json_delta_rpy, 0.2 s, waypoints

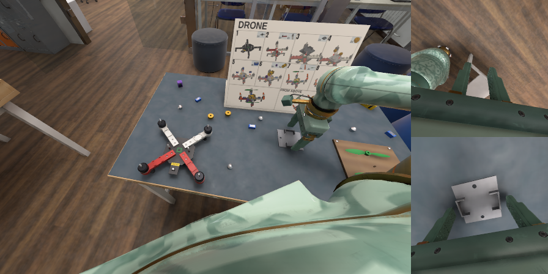R 303 -411 29, 0 -1 -100, 86 -52 0, 92. L 437 519 122, 0 0 -100, 100 3 0, 31. Base. Head -20 57. Camera 158 -24 437, 51 -19 -84, -34 -94 0

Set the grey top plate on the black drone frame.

{"right": {"position": {"x": -0.7, "y": 0.4, "z": -9.4}, "rotation": {"roll": 0.0, "pitch": -0.3, "yaw": 0.0}}, "left": {"position": {"x": -0.1, "y": 0.3, "z": -0.3}}, "base": {"forward": 0.0, "left": 0.1, "turn_left": 0.0}}
